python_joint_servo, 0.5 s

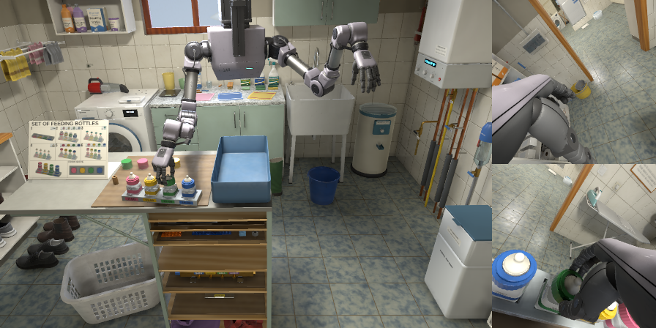R joints 15 12 91 -7 -73 31, 554 -396 110, 0 1 -100, 86 -50 0, 48, tips 15 16 124, 23 79 125, 5 78 125, -12 43 55, -28 40 51. L joints 57 26 95 27 -114 3, 593 425 471, 0 0 -100, -100 0 0, 96, tips 15 12 123, 26 -105 124, 5 -106 125, -16 -106 122, -40 -102 103. Torso joints 788. Base. Camera 1881 -245 851, -88 13 -47, 16 99 -3
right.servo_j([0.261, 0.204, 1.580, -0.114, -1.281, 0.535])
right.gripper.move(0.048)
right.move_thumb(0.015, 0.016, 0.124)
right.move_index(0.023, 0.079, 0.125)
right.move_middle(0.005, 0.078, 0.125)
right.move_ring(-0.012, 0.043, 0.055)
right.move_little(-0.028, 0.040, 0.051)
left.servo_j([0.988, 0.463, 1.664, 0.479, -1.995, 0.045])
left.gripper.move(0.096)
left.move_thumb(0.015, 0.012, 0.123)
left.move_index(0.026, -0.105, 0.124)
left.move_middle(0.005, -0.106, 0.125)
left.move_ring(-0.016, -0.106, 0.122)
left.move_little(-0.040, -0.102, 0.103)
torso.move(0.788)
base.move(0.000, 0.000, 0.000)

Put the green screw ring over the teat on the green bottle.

right.servo_j([0.508, 0.036, 1.162, -0.621, -1.638, 1.487])
right.gripper.move(0.033)
right.move_thumb(0.016, 0.037, 0.120)
right.move_index(0.022, 0.067, 0.124)
right.move_middle(0.005, 0.067, 0.123)
right.move_ring(-0.012, 0.042, 0.056)
right.move_little(-0.027, 0.040, 0.051)
left.servo_j([0.988, 0.462, 1.664, 0.480, -1.995, 0.046])
